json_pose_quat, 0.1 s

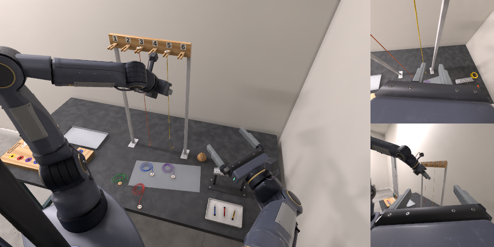R 482 -99 547, 12 98 17, 98 -15 16, 110. L 494 250 539, 69 33 -65, 43 -90 0, 33. Camera 92 -375 1001, 48 59 -65, 79 -61 3
{"right": {"position": [0.482, -0.099, 0.547], "rotation": [0.458, -0.447, -0.465, -0.612], "gripper": 0.110}, "left": {"position": [0.494, 0.250, 0.539], "rotation": [0.093, -0.885, -0.202, -0.409], "gripper": 0.033}}

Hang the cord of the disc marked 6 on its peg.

{"left": {"position": [0.489, 0.237, 0.483], "rotation": [0.073, -0.906, -0.179, -0.378]}}
